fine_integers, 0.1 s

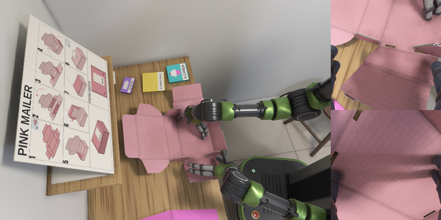R 582 -179 837, 4 8 -100, -85 53 1, 126, tips 0 -75 146, 12 74 146, -12 74 146. L 516 9 924, 60 -37 -71, -79 -42 -44, 126, tips 0 75 146, 12 -74 147, -12 -74 147. Base. Camera 603 267 1966, 9 -42 -90, -99 -10 -5
58151,-17939,83671,-14858,26807,842,12610,0,-7509,14562,1151,7397,14646,-1152,7388,14639,51610,924,92401,-23314,16574,-11706,12610,0,7467,14551,1151,-7410,14675,-1151,-7381,14678,0,0,0

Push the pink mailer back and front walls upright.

57966,-17912,82725,-14929,26784,922,11718,0,-6925,14763,1151,5793,15179,-1151,7366,14648,54776,1101,91384,-25378,16269,-12432,12610,0,7519,14524,1152,-7359,14687,-1151,-7372,14685,0,2,2
